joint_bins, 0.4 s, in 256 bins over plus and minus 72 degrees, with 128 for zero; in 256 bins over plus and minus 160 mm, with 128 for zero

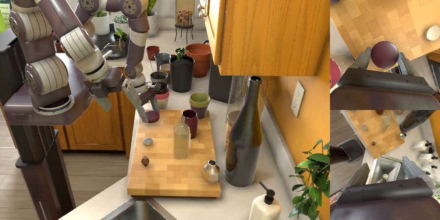R joints 42 -8 2 139 35 45 39, 306 -289 410, 37 21 -91, 91 -30 30, 94. L joints -14 33 46 112 -7 -31 166, 352 102 98, 31 -14 -94, -56 -82 -6, 75. Torso joints 943. Camera 457 -1029 898, -3 83 -56, 100 3 -1

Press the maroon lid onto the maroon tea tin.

128 128 128 128 128 128 128 255 116 113 114 137 171 147 121 176 128
